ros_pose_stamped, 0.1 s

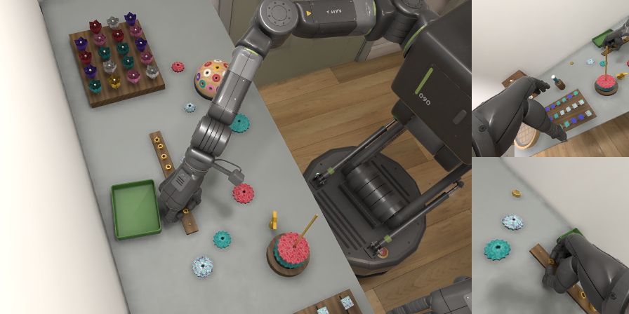R 718 -152 3, 0 14 -99, 99 14 2, 5, tips 17 31 106, 18 60 107, 6 43 73, -10 40 65, -22 39 59. L 534 277 293, -2 -8 -100, -98 20 0, 96, tips 15 12 123, 21 -106 124, 4 -106 125, -13 -107 122, -28 -104 102. Camera 901 168 978, -34 -34 -88, -82 56 9
right_pose: {position: {x: 0.7181, y: -0.1517, z: 0.0031}, orientation: {x: -0.653, y: -0.754, z: -0.052, w: 0.047}}
right_gripper: {position: 0.0054}
right_thumb: {thumb_x: 0.0172, thumb_y: 0.0311, thumb_z: 0.1057}
right_index: {index_x: 0.0182, index_y: 0.0597, index_z: 0.1071}
right_middle: {middle_x: 0.0064, middle_y: 0.0433, middle_z: 0.0734}
right_ring: {ring_x: -0.0099, ring_y: 0.0403, ring_z: 0.0650}
right_little: {little_x: -0.0216, little_y: 0.0391, little_z: 0.0588}
left_pose: {position: {x: 0.5341, y: 0.2768, z: 0.2927}, orientation: {x: 0.631, y: -0.775, z: 0.027, w: 0.033}}
left_gripper: {position: 0.0960}
left_thumb: {thumb_x: 0.0151, thumb_y: 0.0120, thumb_z: 0.1231}
left_index: {index_x: 0.0211, index_y: -0.1056, index_z: 0.1242}
left_middle: {middle_x: 0.0040, middle_y: -0.1062, middle_z: 0.1253}
left_ring: {ring_x: -0.0125, ring_y: -0.1069, ring_z: 0.1215}
left_little: {little_x: -0.0281, little_y: -0.1044, little_z: 0.1022}

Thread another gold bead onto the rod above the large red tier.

right_pose: {position: {x: 0.7180, y: -0.1518, z: 0.0058}, orientation: {x: -0.653, y: -0.754, z: -0.052, w: 0.047}}
right_gripper: {position: 0.0023}
right_thumb: {thumb_x: 0.0171, thumb_y: 0.0331, thumb_z: 0.1049}
right_index: {index_x: 0.0180, index_y: 0.0578, index_z: 0.1064}
right_middle: {middle_x: 0.0064, middle_y: 0.0433, middle_z: 0.0704}
right_ring: {ring_x: -0.0099, ring_y: 0.0403, ring_z: 0.0621}
right_little: {little_x: -0.0205, little_y: 0.0391, little_z: 0.0564}
left_pose: {position: {x: 0.5339, y: 0.2768, z: 0.2929}, orientation: {x: 0.631, y: -0.775, z: 0.027, w: 0.032}}
